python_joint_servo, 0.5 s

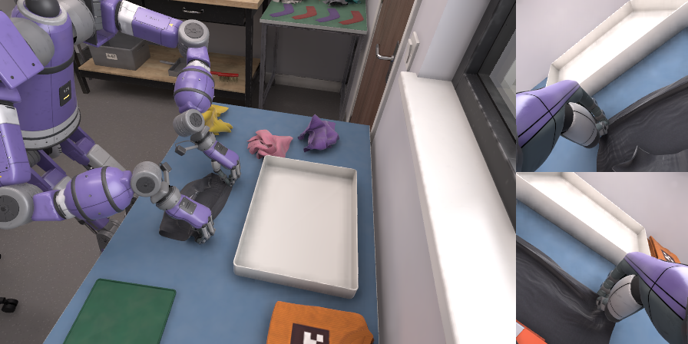R joints 43 37 -28 103 21 -66 34, 534 -224 15, 4 0 -100, 100 0 4, 0, tips 15 49 119, 18 62 126, 5 57 124, -12 53 122. L joints 104 14 -113 89 34 -64 100, 543 -19 15, 3 0 -100, -100 0 -3, 0, tips 19 -53 118, 20 -61 126, 5 -52 123, -13 -53 122. Torso joints 432. Base. Camera 790 -712 762, -15 71 -69, 97 24 3
right.servo_j([0.757, 0.649, -0.493, 1.802, 0.360, -1.158, 0.590])
right.gripper.move(0.000)
right.move_thumb(0.015, 0.049, 0.119)
right.move_index(0.018, 0.062, 0.126)
right.move_middle(0.005, 0.057, 0.124)
right.move_ring(-0.012, 0.053, 0.122)
left.servo_j([1.807, 0.248, -1.981, 1.559, 0.587, -1.120, 1.749])
left.gripper.move(0.000)
left.move_thumb(0.019, -0.053, 0.118)
left.move_index(0.020, -0.061, 0.126)
left.move_middle(0.005, -0.052, 0.123)
left.move_ring(-0.013, -0.053, 0.122)
torso.move(0.432)
base.move(0.000, 0.000, 0.000)

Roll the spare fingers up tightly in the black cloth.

right.servo_j([0.758, 0.648, -0.497, 1.793, 0.364, -1.162, 0.586])
right.move_thumb(0.020, 0.072, 0.106)
right.move_index(0.019, 0.035, 0.115)
right.move_middle(0.004, 0.046, 0.119)
right.move_ring(-0.012, 0.052, 0.122)
left.servo_j([1.802, 0.243, -1.982, 1.550, 0.596, -1.114, 1.743])
left.move_thumb(0.020, -0.072, 0.107)
left.move_index(0.019, -0.034, 0.115)
left.move_middle(0.004, -0.045, 0.120)
left.move_ring(-0.013, -0.051, 0.122)
